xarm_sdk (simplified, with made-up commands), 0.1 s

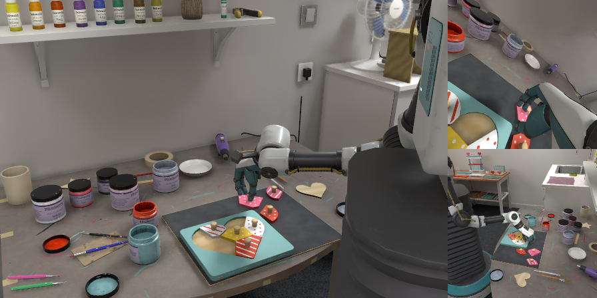R 415 -474 74, 0 0 -100, 71 -71 0, 27, tips 14 26 125, 24 67 126, 7 68 125, -10 40 66, -21 39 59. Base. Camera 179 563 675, 26 -88 -40, -96 -28 -1
arm.set_servo_cartesian([414.9, -474.1, 74.2, -179.9, -0.3, 45.0])
arm.set_gripper_position(237)
arm.move_thumb(14.5, 25.6, 124.7)
arm.move_index(24.1, 67.1, 125.7)
arm.move_middle(6.6, 67.5, 125.2)
arm.move_ring(-9.9, 40.3, 65.9)
arm.move_little(-21.0, 39.3, 59.4)
base.move(0.0, 0.0, 0.0)

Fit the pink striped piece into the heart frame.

arm.set_servo_cartesian([393.7, -520.9, 74.4, -179.9, -0.3, 44.7])
arm.move_thumb(14.5, 25.7, 124.7)
arm.move_index(24.1, 67.0, 125.7)
arm.move_middle(6.6, 67.9, 125.2)
arm.move_ring(-9.9, 40.2, 65.3)
arm.move_little(-20.7, 39.4, 59.5)
base.move(0.0, 0.1, 0.0)
